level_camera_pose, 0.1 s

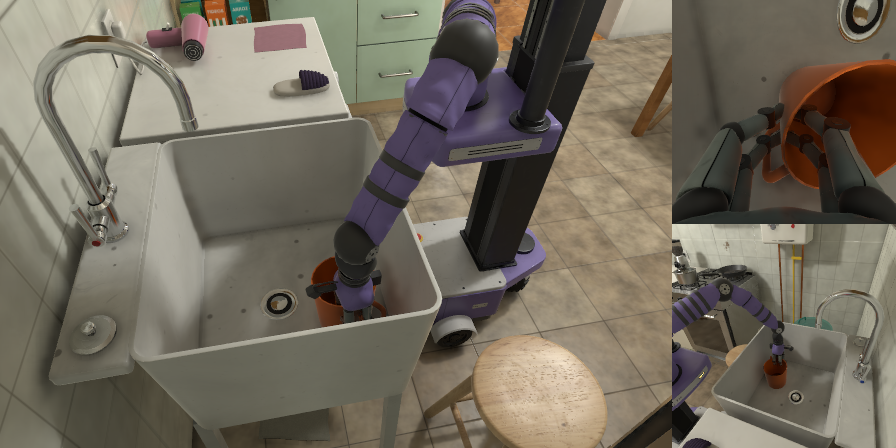R 14 815 526, -3 99 10, -28 -10 95, 0, tips 19 -4 146, 18 8 146, -18 7 145, -18 -5 145. Camera 923, -2 72 69, 100 2 0
R503704382497599510472490595000t500500500i500500500m500500500r500500500

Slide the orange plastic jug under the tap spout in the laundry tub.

R500704377496599509461490591000t499531477i500455462m500457465r500542465
